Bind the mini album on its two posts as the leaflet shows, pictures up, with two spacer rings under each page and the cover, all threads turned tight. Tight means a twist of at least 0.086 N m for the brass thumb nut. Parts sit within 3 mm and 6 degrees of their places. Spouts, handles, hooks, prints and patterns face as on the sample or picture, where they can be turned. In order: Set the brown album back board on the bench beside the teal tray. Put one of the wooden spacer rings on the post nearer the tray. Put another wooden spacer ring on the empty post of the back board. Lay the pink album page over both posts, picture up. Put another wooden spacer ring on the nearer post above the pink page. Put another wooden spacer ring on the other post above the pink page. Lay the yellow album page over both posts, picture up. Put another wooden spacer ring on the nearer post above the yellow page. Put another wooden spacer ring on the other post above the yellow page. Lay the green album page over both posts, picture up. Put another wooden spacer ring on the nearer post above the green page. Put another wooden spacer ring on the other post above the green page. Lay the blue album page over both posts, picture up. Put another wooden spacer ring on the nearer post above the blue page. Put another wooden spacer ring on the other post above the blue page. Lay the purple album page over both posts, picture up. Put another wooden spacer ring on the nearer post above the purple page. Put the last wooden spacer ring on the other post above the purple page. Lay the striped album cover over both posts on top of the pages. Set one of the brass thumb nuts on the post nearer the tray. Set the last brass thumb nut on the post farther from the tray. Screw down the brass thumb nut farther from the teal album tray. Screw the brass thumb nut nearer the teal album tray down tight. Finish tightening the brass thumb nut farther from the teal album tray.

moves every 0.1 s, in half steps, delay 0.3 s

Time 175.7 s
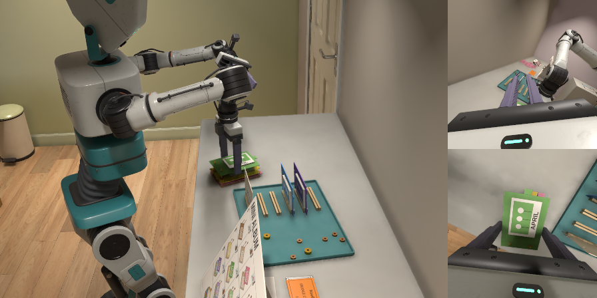C529 R493728622500600500538500408109e499624556 L514664652538520410423452457022e415663721

R500516500
R500510500500500500514
hold
hold
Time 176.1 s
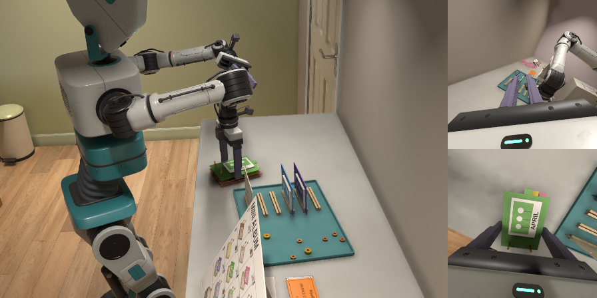C529 R493732622500600500538500408109e500627557 L514664652538520410423452457022e415663721

hold
hold
hold
R500498500
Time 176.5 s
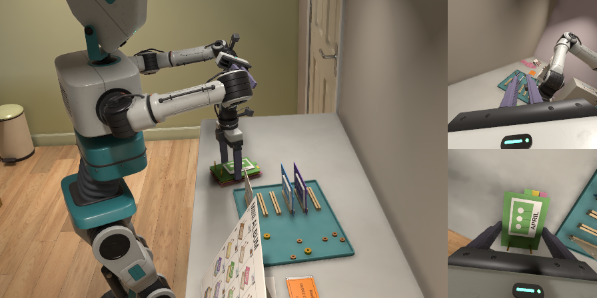C529 R493733622500600500538500408117e500628557 L514664652538520410423452457022e415663721

R500486500
R502468499500500500460e495474495
R508444498500500500460e492462486
R515426496500502500460
R535422486500504500460
